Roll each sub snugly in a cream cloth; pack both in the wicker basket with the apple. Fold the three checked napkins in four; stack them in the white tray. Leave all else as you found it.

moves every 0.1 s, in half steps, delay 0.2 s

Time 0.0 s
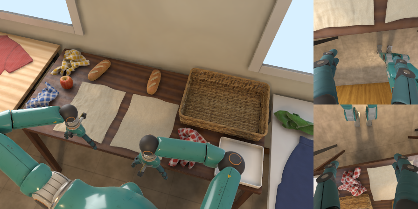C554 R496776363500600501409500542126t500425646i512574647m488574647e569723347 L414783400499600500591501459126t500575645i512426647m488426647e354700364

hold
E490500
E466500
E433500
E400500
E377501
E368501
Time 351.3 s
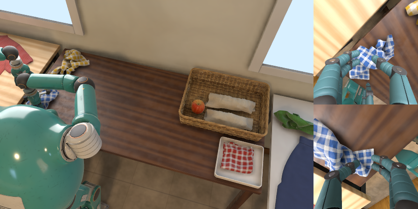C554 R348800457500600500544500410026t500478645i512521647m488521646e421736443 L323791492500600500587500549027t500522646i512479647m488479647e265708454

R499506497 L503522486500532500500
R499508497 L503524486500532500500
R499510496 L504526487500530500500
R499520496 L505536485500528500500
R499528497 L506548483500526500500
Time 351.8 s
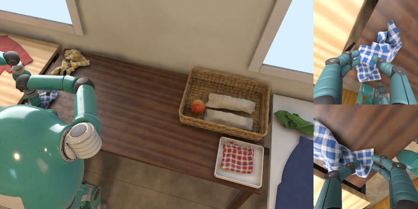C554 R348802456500600500544500410026t500478645i512521647m488521646e421737442 L324797488500600500598500518027t500522646i512479647m488479647e265710454

R499534497 L506556483500524500500e509522511
R499536497500498500500 L507552485500522500500e509522511
R501532498 L505542491500516500500e511518512
R500526500 L501532496
R500522500 L501522503
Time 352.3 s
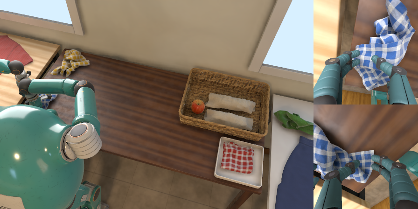C554 R348809456500600500545500410026t500478645i512521647m488521646e420741441 L326810484500600500600500494027t500522646i512479647m488479647e267716457

R500518500 L498518499500500500500
R500516500 L498516499
R500514500 L500514500
R500510500 L500510500
R498506499 L500506500
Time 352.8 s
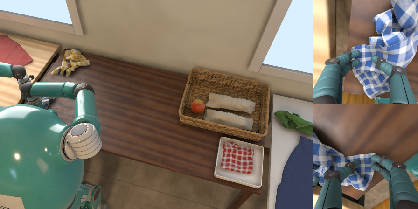C554 R348815456500600500545500411026t500478645i512521647m488521646e420744440 L326816484500600500600500490027t500522646i512479647m488479647e268719458

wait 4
R500504500 Li500501500
Ri500501500
hold
Rm500500501 Lt500502501i500501500
Ri500501501 Li500501499
Rt500504501i500497501m500497501 Lt500497501i500505500m500505500
Rt500504500i500496500m500495500 Lt500496500i500505500
Rt500505500i500495500m500495500 Lt500495500m500506500
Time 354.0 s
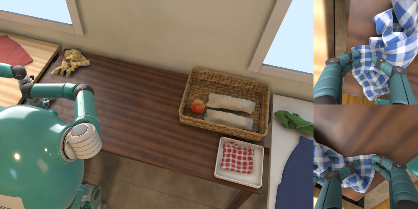C554 R348817455500600500545500411026t500478645i512521646m488521646e419745440 L326817484500600500600500490026t500521645i512479647m488479647e268720458

Rt500506500i500495500m500495500 Lt500495500i500505500m500506500
Ri500495500m500495500 Lt500495500i500505500m500506500
Rt500505500i500495500m500495500 Lt500495500i500505500m500506500
Rt500505500i500495500m500495500 Lt500495500i500505500m500506500
Rt500505500i500495500m500495500 Lt500495500i500505500m500506500
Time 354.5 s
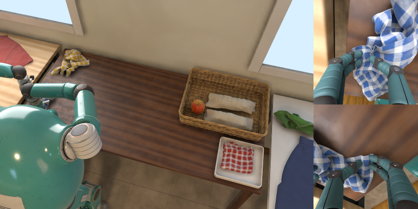C554 R348817455500600500545500411015t500484645i512515647m488515647e419745440 L326817484500600500600500490014t500516645i512485647m488486647e268720458

Rt500505500i500495500m500495500 Lt500495500i500505500m500506500
Rt500505500i500495500m500495500 Lt500495500i500506500m500507499
Rt500505500i500495500m500495500 Lt500495500i500506500m500507499
Rt500505500i500495500m500495500 Lt500495500i500506499m500502499
Rt500500499i500495500m500494500 Lt500500499i500505499
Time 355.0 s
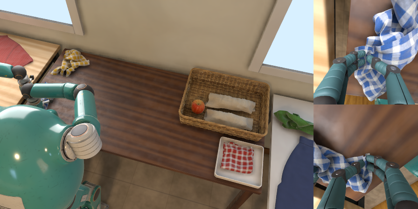C554 R347817455500600500545500411000t500491645i512508646m488508646e419745440 L326817484500600500600500490001t500510646i512492647m488492647e268720458

Rt500500499i500494499m500493499 Lt500495498i500506498m500505498
Rt500504498i500497498m500497498 Lt500492496i500508496m500508497
R501506503t500509497i500496497m500496497 Lm500508497
Rt500511496i500495497m500495497
Li500507497
hold
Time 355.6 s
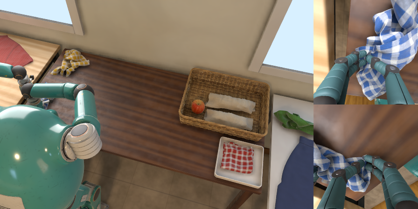C554 R347816455500600500545500411000t500491646i512505647m488505647e419745440 L326817484500600500600500490000t500509646i512494647m488495647e268720458

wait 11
R502502501 L498504499
R502498501 L498500499
R500492500 L501494498
R500486500 L503486499
R501482498 L503480499
R503478499 L503478499
R504476501 L502474501
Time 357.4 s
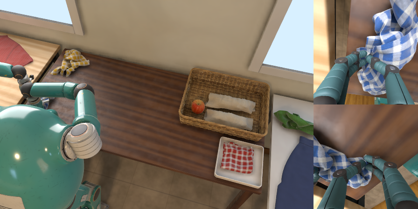C554 R348815456500600500545500411000t500492646i512505646m488505647e420744440 L326815484500600500600500490000t500509645i512495647m488495647e268719458

R506474502e508480507 L504472501
R506478502 L504476499
R506482502 L503482499
L501490498
hold
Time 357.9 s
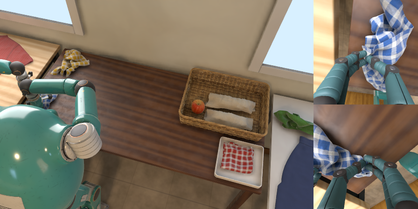C554 R349808456500600500545500411000t500492646i512505646m488505647e421740442 L327809484500600500600500490000t500509645i512495647m488495647e267715457

hold
hold
hold
R510488501500504500500 L502488501500494500500
R520474503500508500500 L506474502500488500500
R532458506500512500500 L510460501500480500500
